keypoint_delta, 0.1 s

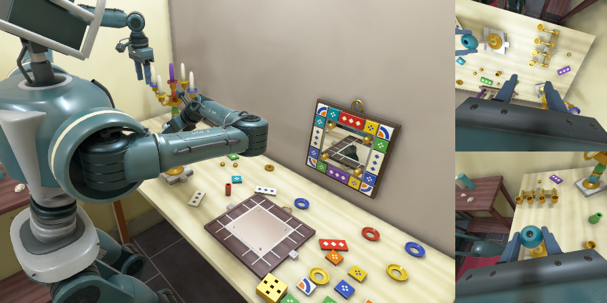R -207 511 959, -64 65 41, 54 0 84, 42. L -323 371 1127, 0 100 0, -67 0 74, 55. Base. Camera 707, 1 53 85, 100 -1 0

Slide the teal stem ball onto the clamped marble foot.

R500530500503500504497500496 L500500500500500500500500500
